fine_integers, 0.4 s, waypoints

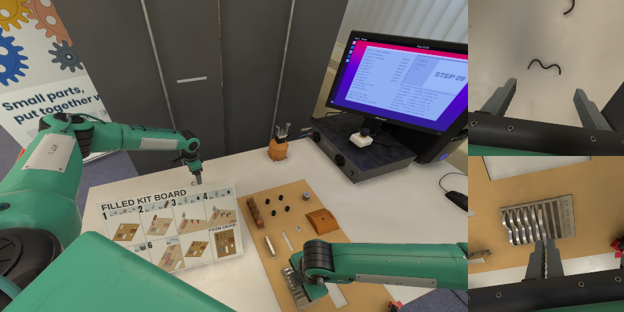R 371 -75 845, -1 0 -100, -73 -68 1, 4. L 608 451 850, 1 0 -100, 57 82 0, 83. Base. Camera 131 37 1566, 65 30 -70, 42 -91 0
37054,-7456,84497,28763,-12511,-139,411,60816,45086,85046,9354,29887,32,8335,0,0,0

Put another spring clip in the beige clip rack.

37128,-7472,83594,28797,-12504,-171,22,60826,45052,81738,9330,29850,69,8335,28,2,-7
